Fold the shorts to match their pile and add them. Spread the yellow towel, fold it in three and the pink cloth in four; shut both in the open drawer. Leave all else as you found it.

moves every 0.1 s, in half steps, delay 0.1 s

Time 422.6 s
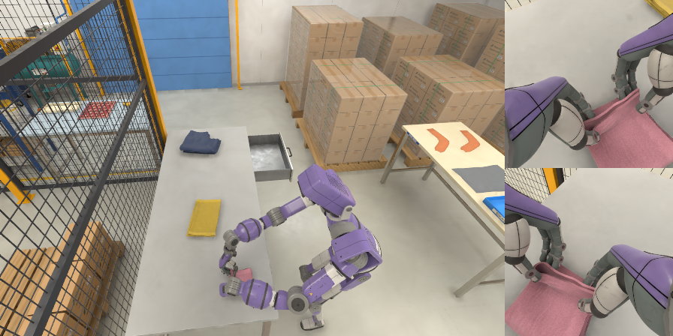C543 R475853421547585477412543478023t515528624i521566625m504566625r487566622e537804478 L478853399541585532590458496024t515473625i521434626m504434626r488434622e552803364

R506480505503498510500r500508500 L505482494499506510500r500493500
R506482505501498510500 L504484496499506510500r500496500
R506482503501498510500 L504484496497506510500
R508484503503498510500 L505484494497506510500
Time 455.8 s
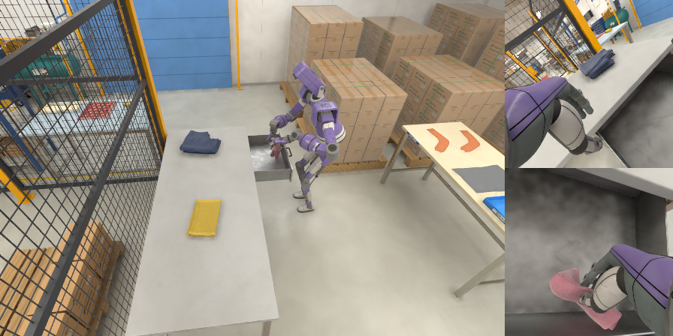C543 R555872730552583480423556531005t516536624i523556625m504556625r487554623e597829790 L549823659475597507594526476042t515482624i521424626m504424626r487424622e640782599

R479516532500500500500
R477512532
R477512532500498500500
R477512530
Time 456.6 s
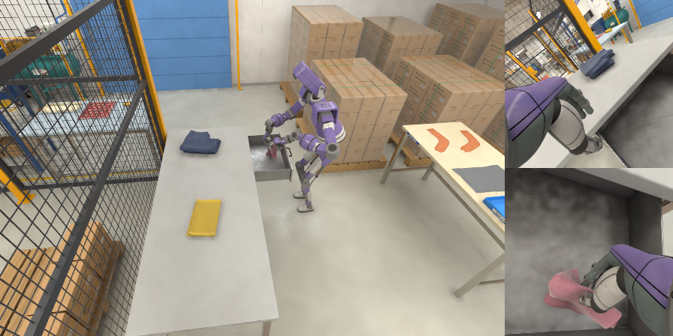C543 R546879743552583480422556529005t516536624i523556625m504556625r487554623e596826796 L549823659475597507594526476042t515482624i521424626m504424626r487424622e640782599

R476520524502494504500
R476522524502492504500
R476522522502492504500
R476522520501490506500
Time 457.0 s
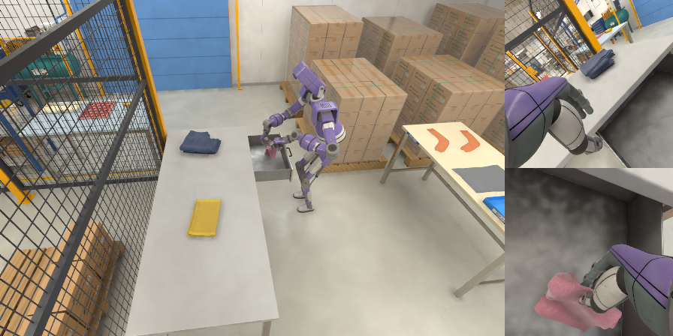C543 R540883748551584484420554526005t517537624i523556625m504556625r487554623e594825798 L549823659475597507594526476042t515482624i521424626m504424626r487424622e640782599

R474522520501490508500
R474524520503490508500
R476524518503488508500
R477522514501486508500
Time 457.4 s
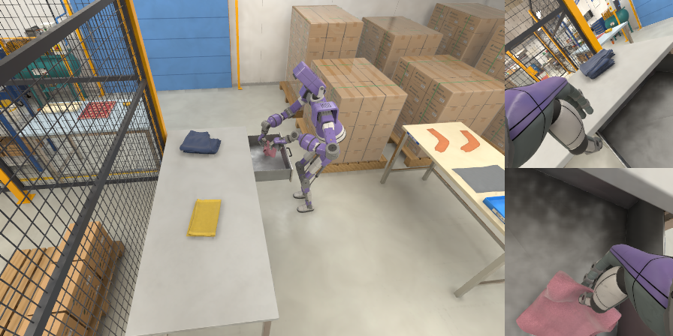C543 R534888753548587489415549520005t517537624i523556625m504557625r487554623e593824798 L549823659475597507594526476042t515482624i521424626m504424626r487424622e640782599

R479520512501488508500
R481520512501488508500r500497499
R483520510501488508500
R483518508501488510500m501490496
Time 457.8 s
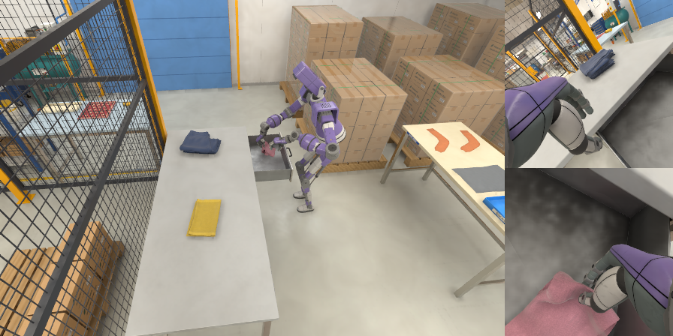C543 R530893756543590494411544512004t517537624i523557625m504557625r487554623e592823798 L549823659475597507594526476042t515482624i521424626m504424626r487424622e640782599

R487514505501488508500
R489512505501490506500
R492510503499492506500t502532485i496481492
R496506502
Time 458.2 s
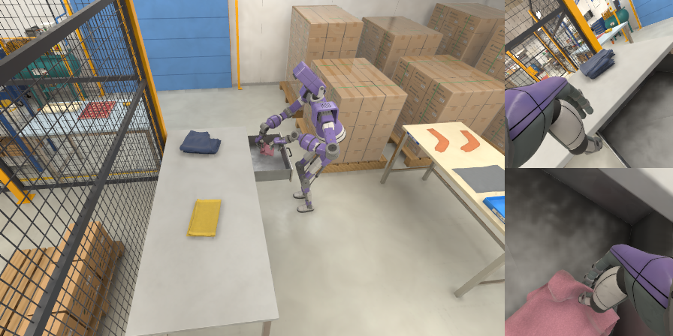C543 R527896757539592498408539505004t518537624i523557626m505556625r487553623e591823798 L549823659475597507594526476042t515482624i521424626m504424626r487424622e640782599

R498504502500498502500
hold
hold
hold
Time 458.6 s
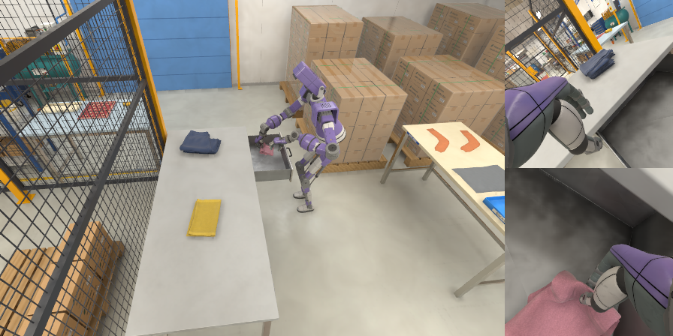C543 R526897757537593499407537503004t516538624i516557625m504556625r487553622e592823798 L549823659475597507594526476042t515482624i521424626m504424626r487424622e640782599

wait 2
Rt503529487m500491496
R498500500500502502500t501517493i504487495m500495497r500501499
R496502498502502504500t500502499i504497499m500501499r500506499
R494502497t499498501i503501500m500502500
R496502498500500504500t498494500i502505499m500505499r501509499
R496500500t498497499i502502499m500502499r501504500
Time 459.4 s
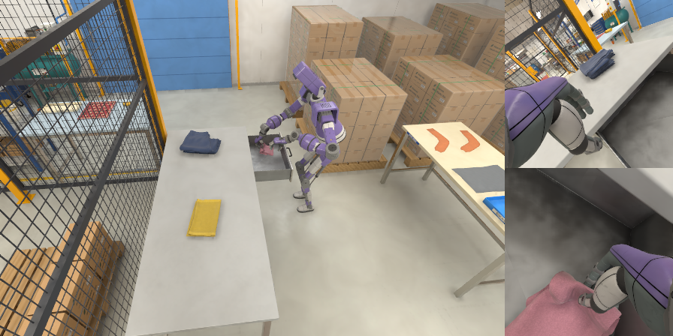C543 R525897757536593499407536504009t517535625i520559626m504559626r487558622e592824797 L549823659475597507594526476042t515482624i521424626m504424626r487424622e640782599

R496500500500502504500t498493499i502506499m500507499r500506500
R494500499t498496499i500503500m500503500r500502500
R496502498500500504500t499493500i499506500m500505500r500505500
R496502500502500504500t500497500r500504500
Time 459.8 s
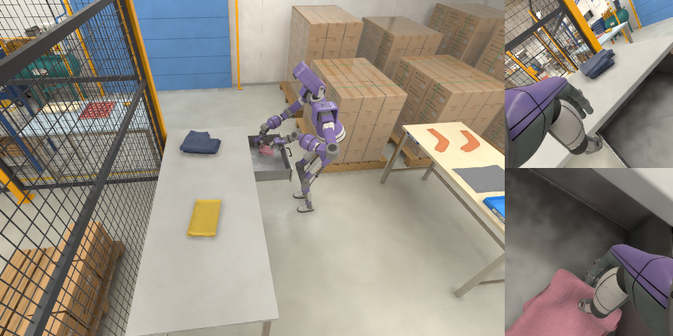C543 R524897757533594498406533505022t514528624i522565625m504565625r488565621e592824797 L549823659475597507594526476042t515482624i521424626m504424626r487424622e640782599

R496502500502500504500t501496500i500505500m500505500r500506500
R494500497
R496500498500500504500t501495500i500505500m500506500r500506500
R496500500i500503500m500503500r500503500
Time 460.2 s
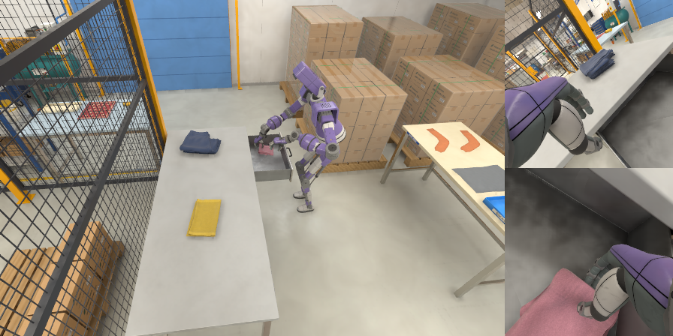C543 R523898757530595499405530505031t515524624i521570625m504570625r488570621e592824797 L549823659475597507594526476042t515482624i521424626m504424626r487424622e640782599

R498500500500500504500t500494500i500506500m500506500r500506500
R496500500t500497500i500503500m500503500r500503500e497498506
R496500500500500504500t500494500i500506500m500506500r500506500
R494500499t500497500i500502500m500503500r500502500
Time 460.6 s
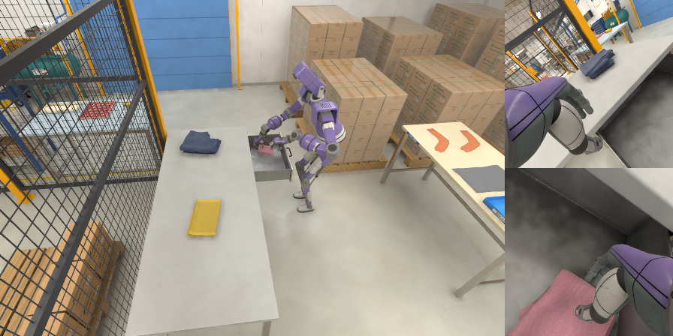C543 R522898756528596499404528505042t515518624i521576625m504576625r488576621e592824798 L549823659475597507594526476042t515482624i521424626m504424626r487424622e640782599

R496500498502500504500t500493500i500506500m500506500r500506500
R496502498t500498500i500502500m500502500r500502500
R500504498500500502500t500495500i500506500m500505500r500506500
R498504500
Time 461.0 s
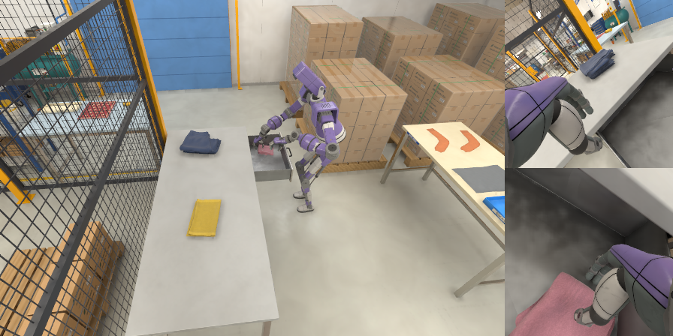C543 R521898756525597499403525505053t515513624i521581625m504581625r487581621e592824797 L549823659475597507594526476042t515482624i521424626m504424626r487424622e640782599

Ri500503500r500503500
hold
hold
R502500498i500499500m500499500r500499500
R504502498500502502500
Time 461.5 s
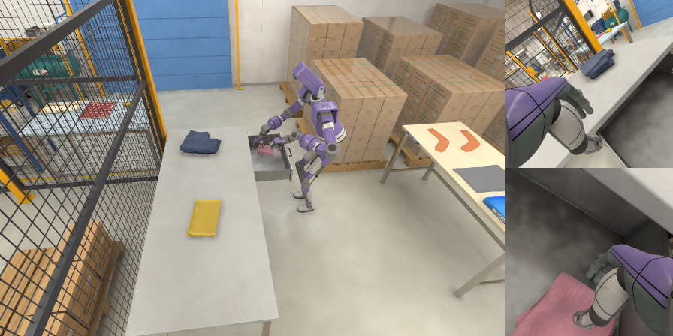C543 R521898756525597499403525505059t515510624i521584625m504584625r487585621e592824797 L549823659475597507594526476042t515482624i521424626m504424626r487424622e640782599

R508504499t500501500
R510504499500504502500
R510506497500504504500
R506508499
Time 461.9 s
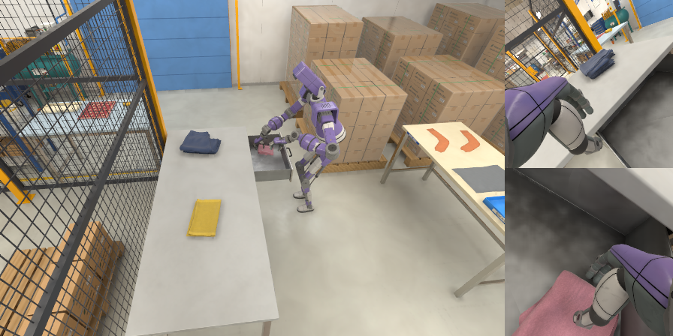C543 R523899756523597498403523507058t515510624i521584625m504583625r487584622e594825798 L549823659475597507594526476042t515482624i521424626m504424626r487424622e640782599

R504510498
R502512500
R500512500
R500510500
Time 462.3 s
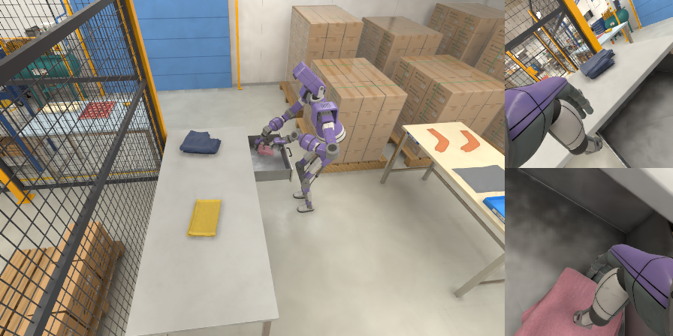C543 R523901755522598498403522508058t515510624i521584625m504583625r487584622e595826797 L549823659475597507594526476042t515482624i521424626m504424626r487424622e640782599

R500510500
R500510500
R502500500t500500501
Ri500501501m500500501
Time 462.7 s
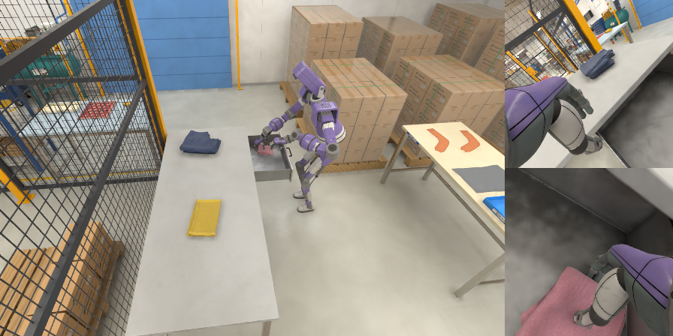C543 R523902755521598498403521508057t515510624i521582625m504583625r487584622e595826796 L549823659475597507594526476042t515482624i521424626m504424626r487424622e640782599

hold
hold
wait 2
R500502500500502496500
R500502502501502490500
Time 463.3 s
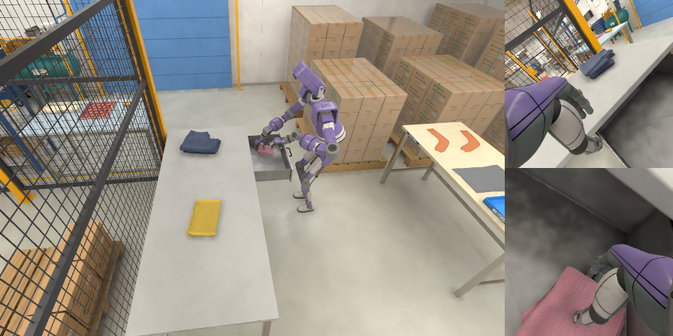C543 R523902755522598498403522508057t515511625i521583626m504583626r487584622e595826797 L549823659475597507594526476042t515482624i521424626m504424626r487424622e640782599

R500504502500500484500t500503500i500498500m500497500r500497500
R502506500500500482500t501504499m500498499r500493500
R504506500500500484500t501510499i499494499m500496499
R508506501t501516498i499489499m500494499r500494500
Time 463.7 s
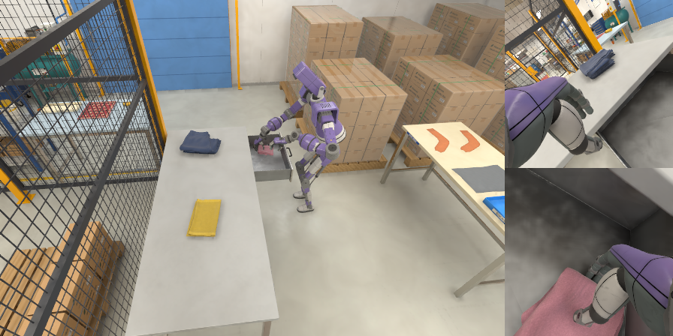C543 R523902755530595497405530508054t515513625i521582625m504581625r487581622e592825795 L549823659475597507594526476042t515482624i521424626m504424626r487424622e640782599

Ri500490499m500494499r500495500
R506502501t501516497i500489499m500492499r500494500
R504498500t501513497i500490499m500492499r500493500
R504500500t500508498i500493499m500493500r500494500
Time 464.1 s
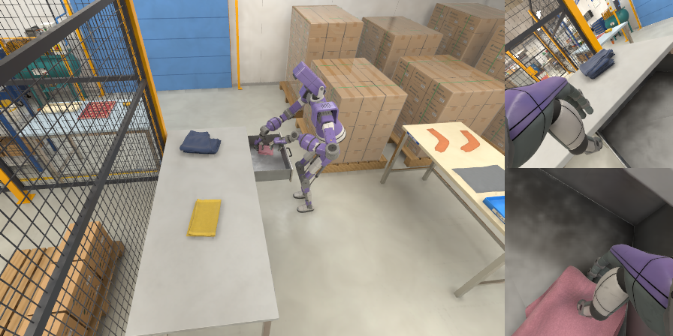C543 R524902755534594497406534508029t516528623i521570624m504574624r488574622e591825794 L549823659475597507594525476042t515482624i521424626m504424626r487424622e640782599

R504502498t500505499i500495499m500494500r500494500
R504504498t499500500i500498500r500495500
R506504499t500502500i500497500m500497500r500495500
Rt499500500i500498500r500496500
